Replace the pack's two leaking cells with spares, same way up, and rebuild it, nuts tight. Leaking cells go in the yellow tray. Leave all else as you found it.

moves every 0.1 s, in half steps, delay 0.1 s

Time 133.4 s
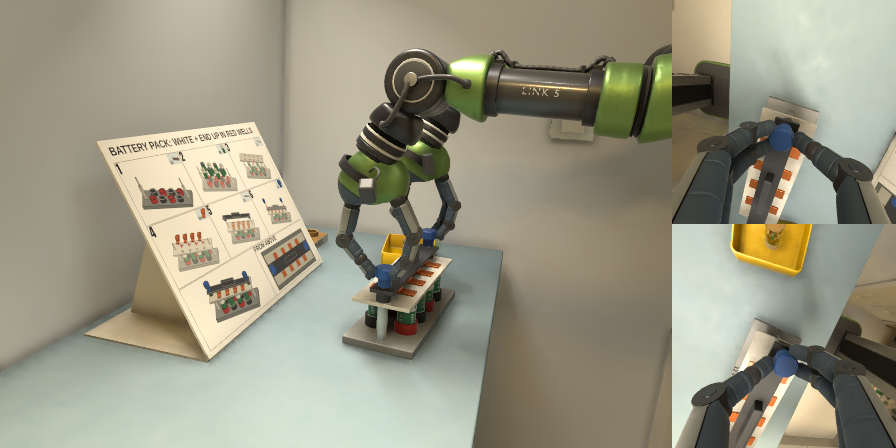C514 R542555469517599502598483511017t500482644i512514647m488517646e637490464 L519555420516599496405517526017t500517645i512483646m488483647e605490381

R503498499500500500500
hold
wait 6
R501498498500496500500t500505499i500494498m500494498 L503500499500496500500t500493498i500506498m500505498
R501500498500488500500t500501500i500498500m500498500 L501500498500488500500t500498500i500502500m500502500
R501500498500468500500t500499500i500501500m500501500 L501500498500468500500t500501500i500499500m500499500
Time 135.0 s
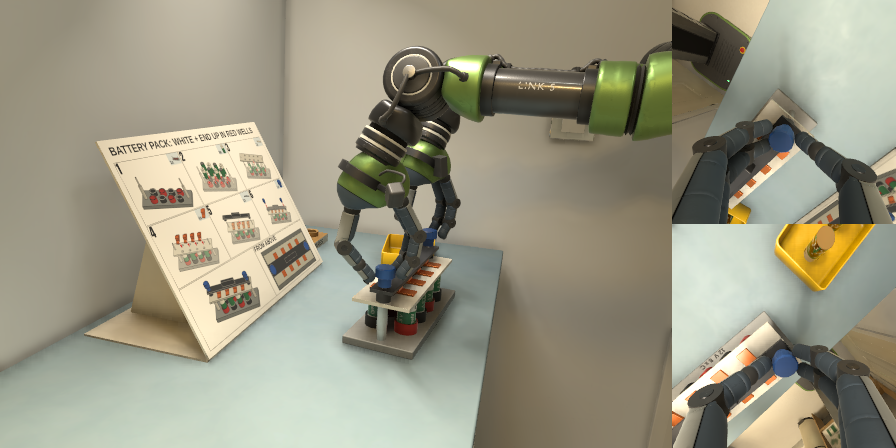C514 R543556468513598513572482567026t500477645i512519647m488521647e634488466 L519555419517598507408518465028t500523646i512477647m488478647e604489383

R504496498497350501500t500501500i500505499 L505496496497350501500
R505498499497348501500t500501500m500501500 L504496498497348501500
R505496499498348499500t500500501 L505498496498350499500
R505498499498348499500i500501500 L504498498498350499500
R507498500498350499500 L507496497498350499500
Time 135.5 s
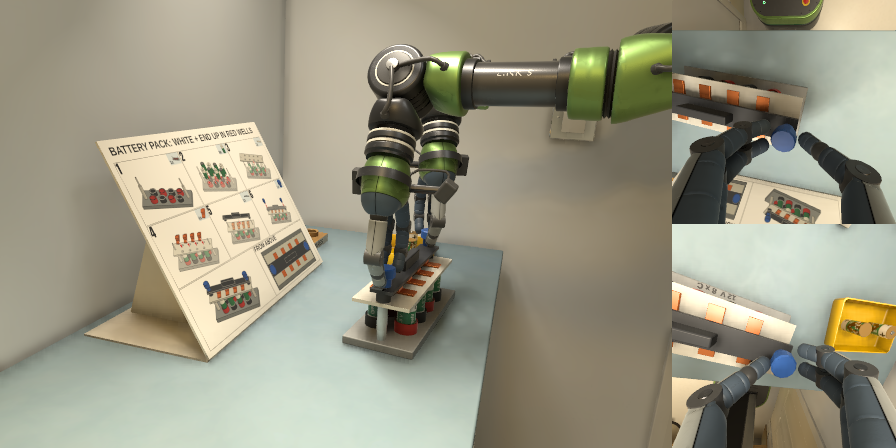C514 R543556468496598518478482596030t500476646i512523646m488523647e627481467 L520555419503598518483518403031t500524646i512477647m488477647e597482387

R507496500498350499500 L507496497498348499500
R509496501499350497500 L508496498498348499500
R508496502499350497500t500500499 L507496500498350499500
R508496502499350497500 L506496501498350499500
R506496501501350498500 L506498501499350497500
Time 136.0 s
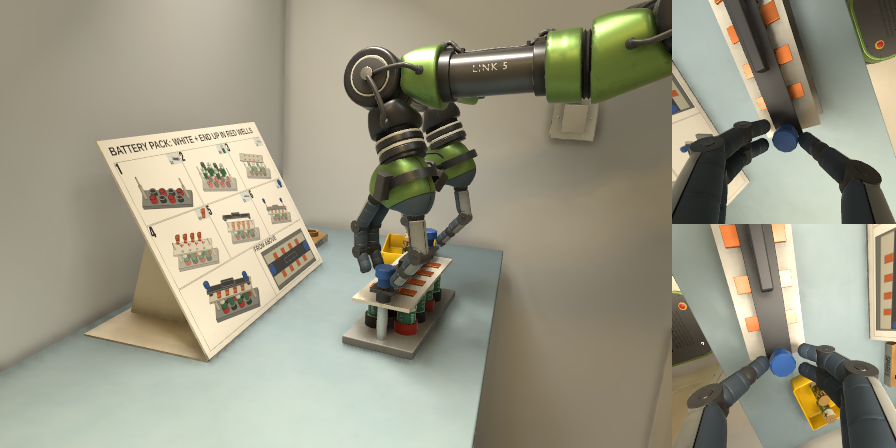C514 R543556469483598505406482530030t500476645i512523647m488523647e620474466 L520555420486598511576518437031t500525646i512477647m488477647e591476388

R506496501501348498500t500501500 L506496501501348498500
R503496502501348498500 L506496501501348498500
R503498502501348498500 L506496501501350498500t500499500
R503498502501350498500 L505496503501350498500
R504498505503350499500 L505498503501350498500
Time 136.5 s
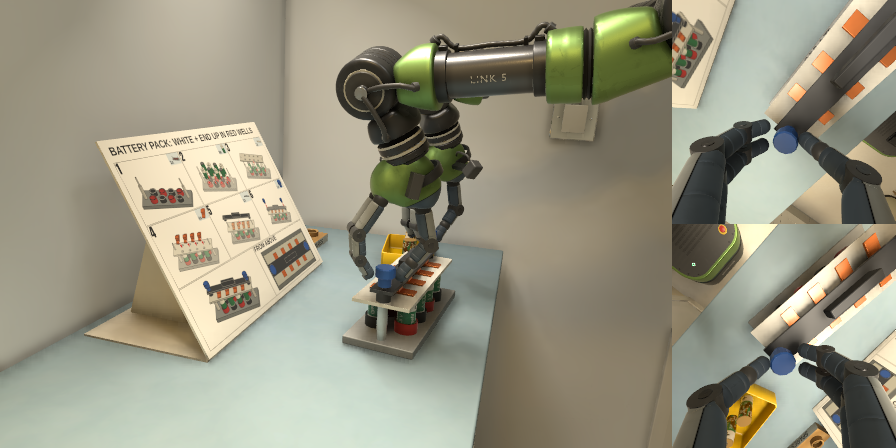C514 R543556469487598488427482434030t500476645i512523647m488523647e622477463 L520555420483598494592518534031t500524646i512477647m488477647e591478384

R502498504502350501500 L502498504501348498500
R501498503502348501500 L501498503501348498500
R500498500502348501500t500499500 L501498503502348501500
R500498500502348501500 L502498501502350501500
R500498500502350501500 L500498500502350501500
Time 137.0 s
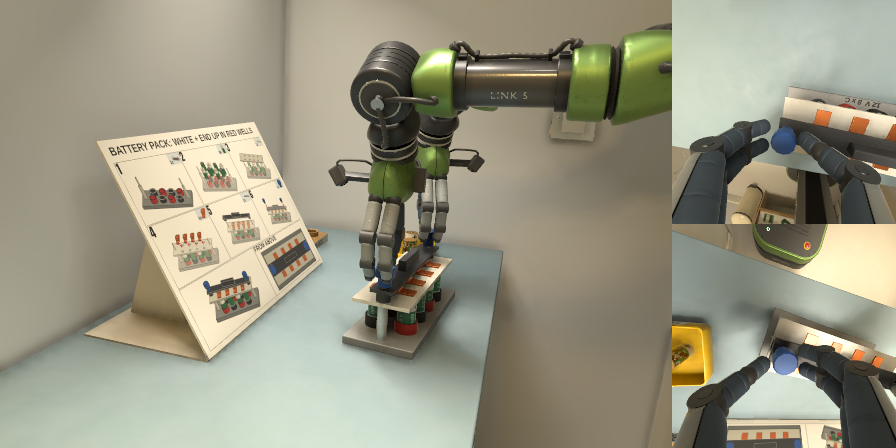C514 R542555469504598482521482404030t500476645i512523647m488523647e630485461 L519555420497598482517518597030t500524646i512477647m488477647e598486380

R500498500502350501500 L500498500502350501500
R500498500501352503500 L498498499501352503500
R500498500501368503500 L500498500501368503500
R500498500501390503500 L499498502501390503500
R499498502501428503500 L501498503501428503500
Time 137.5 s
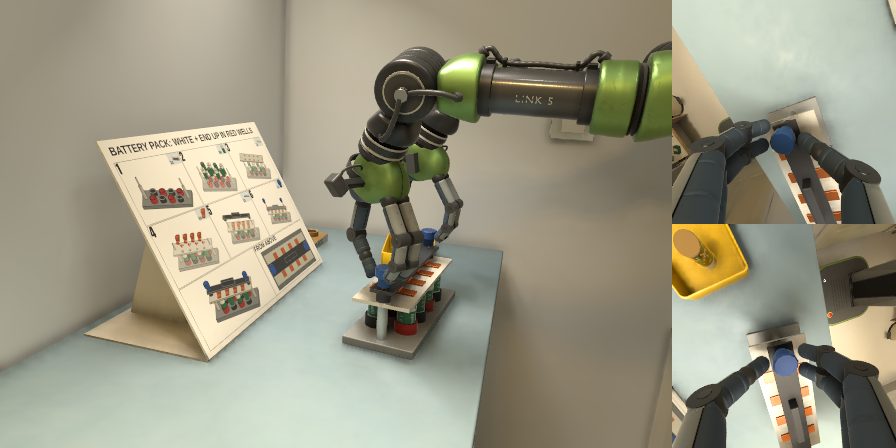C514 R542555469517598493591482462030t500476645i512523647m488523647e636489463 L519555420513598488430518569030t500524646i512477647m488477647e604490380

hold
hold
hold
hold
L503498499500500500500
R505498499500502500500t500505500i500495500m500494500 L504498500500502500500t500494500i500505500m500506500
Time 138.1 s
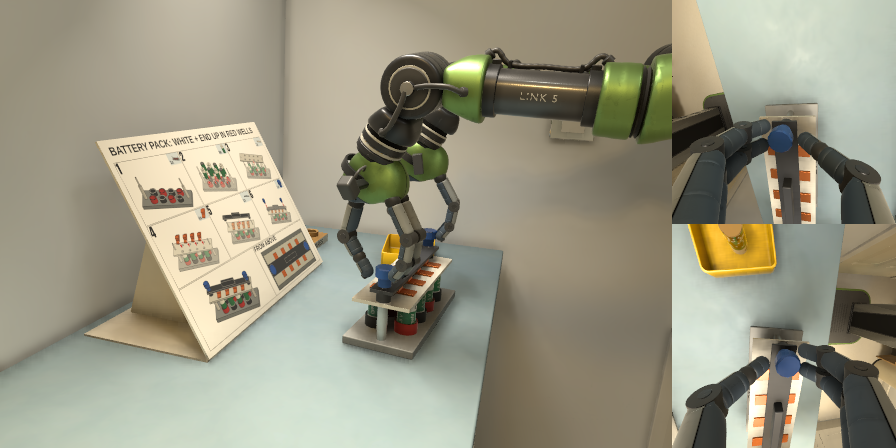C514 R542555469517598496596483478030t500476645i512523647m488523647e636489464 L519555420514599490419517557030t500524646i512477647m488477647e605490380

R505498499500508500500 L504498500500508500500
R505498499500526500500t500505500i500495500 L507498500500526500500t500494500i500505500m500506500
R504498500500552500500t500505500i500495500m500494500 L507498500500552500500t500494500i500505500m500506500
R506498501500586500500t500501500i500495500m500499500 L506498501500586500500t500499500i500505500m500501500
R506498501500618500500i500495500 L506500501500618500500i500506499
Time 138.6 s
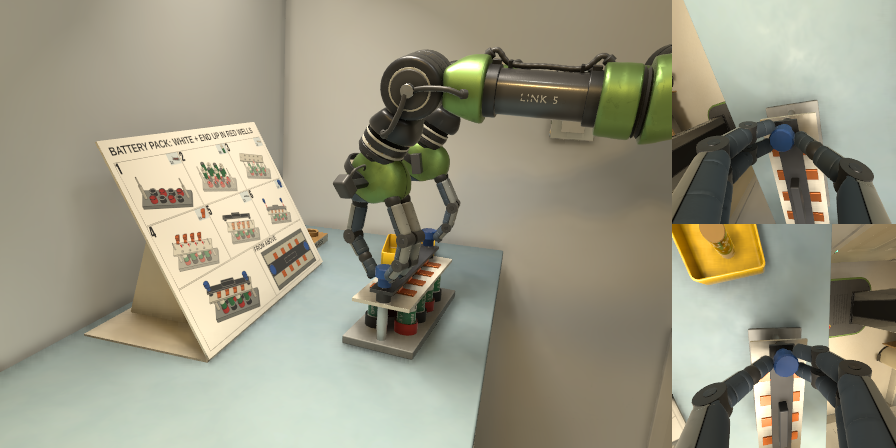C514 R543555469516598492588482456020t500480646i512517647m488517647e636489463 L519555420511598487435517574020t500519647i512483647m488483647e604490380

R508498502500642500500t500504499i500499500m500497499 L507500500501642498500t500495498i500502499m500504499
R507498504502656501500t500509497i500497499m500494498 L507500500501654498500t500490496i500503498m500507497
R505498503503660499500t500513496i500496498m500491497 L509500501501660498500t500486495i500505498m500509497
R506498501503662499500i500494497 L508498498503662499500i500506498
R507498500503662499500 L509498496503662499500t500488496
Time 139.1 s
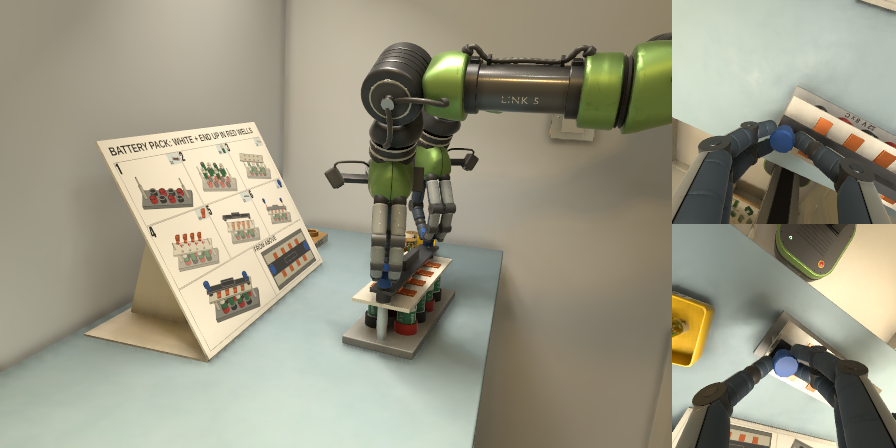C514 R543556469501598482507482402018t500481645i512516647m488516647e630484461 L520555420494598483530518594018t500518646i512484646m488483647e598486381

R508498498503662499500t500510496 L508498495501662498500
R507498497501660498500 L506498494499662497500
R507498497501660498500 L504498493499662497500
R505496496499660497500 L502498492499660497500
R505496496499662497500 L501498494498660499500
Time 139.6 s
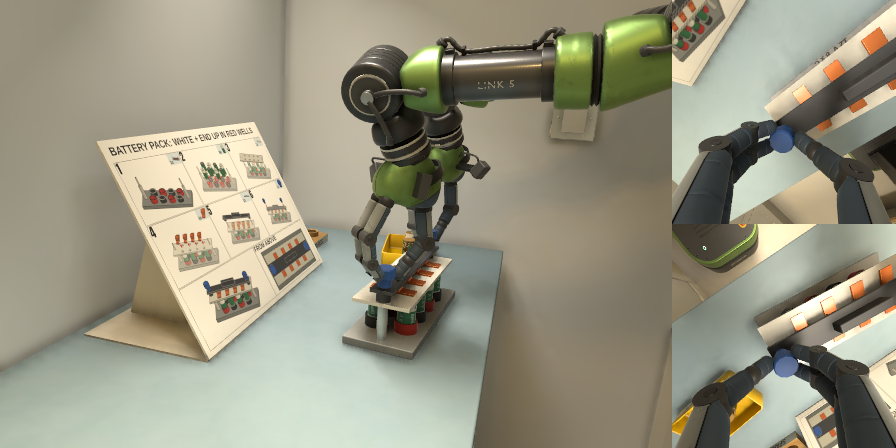C514 R544556469484598491415482450018t500481645i512516646m488516647e622476463 L521555420482598498597518514018t500518646i512484646m488483647e591478385

R503496495498662499500 L500498493498662499500
R503498495498662499500 L500498493497662501500
R501498494498660499500 L497498493497662501500
R500498496498660499500 L496498495496662502500
R499496497498662499500 L495498497496662502500
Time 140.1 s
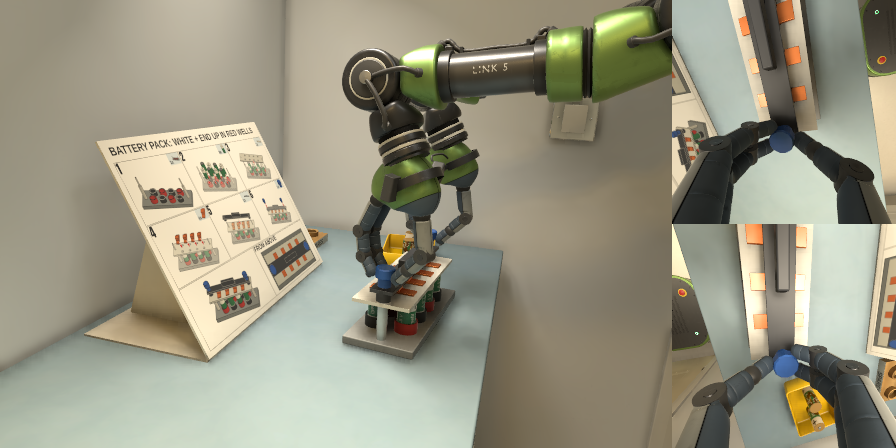C514 R543556468485598510418482554018t500481645i512516646m488516647e621475466 L520555419491598516556518419018t500518646i512484646m488483647e592477388

R499498497498662499500 L495498497496662502500
R499498497499662502500 L496498500498662503500
R498498499499662502500 L495498501498662503500
R500498500499662502500 L496498502498664503500
R499498502499662502500 L497498505500664504500
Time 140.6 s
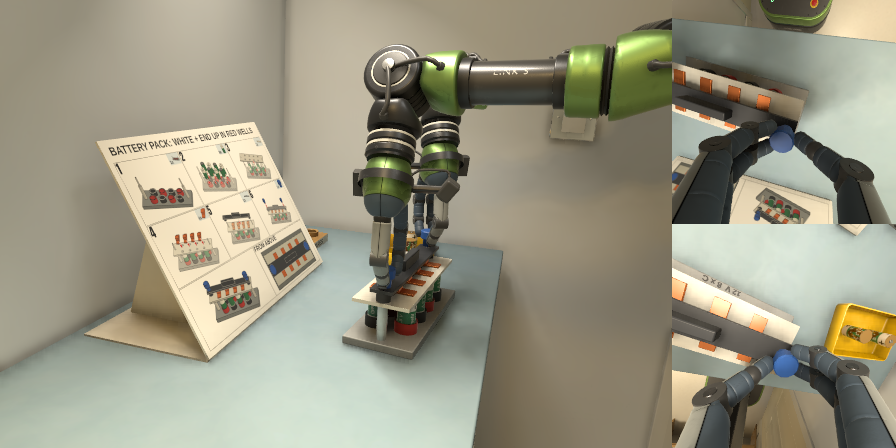C514 R543556468503598518513481597018t500481645i512516646m488516647e629484467 L520555419510598516453519414018t500518646i512484646m488483647e599484386

R499498502499660502500 L497498505500664504500
R501498503499660502500 L499498506501662503500
R501496503500650504500 L500498507500650504500
R501498503500632504500 L501498505502632504500
R501496503500598504500 L502498504502598504500
